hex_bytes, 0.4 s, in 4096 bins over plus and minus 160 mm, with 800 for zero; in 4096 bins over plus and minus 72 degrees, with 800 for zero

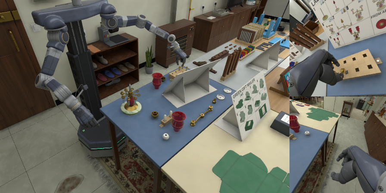R -274 764 721, 32 91 25, 60 1 -80, 24, tips 15 19 124, 15 74 125, 7 44 74, -10 40 66, -21 39 59. L 311 818 1474, 0 100 0, -84 0 54, 13, tips 15 -27 124, 15 -66 126, 7 -44 74, -10 -40 66, -21 -39 59. Base. Camera 917, 0 63 78, 100 0 0

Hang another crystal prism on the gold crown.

800800800800800800BFC8008008008008008008008008008008008008008008008017FE8D8800800800DE9800800800800800800800800800800800800800800800800800800
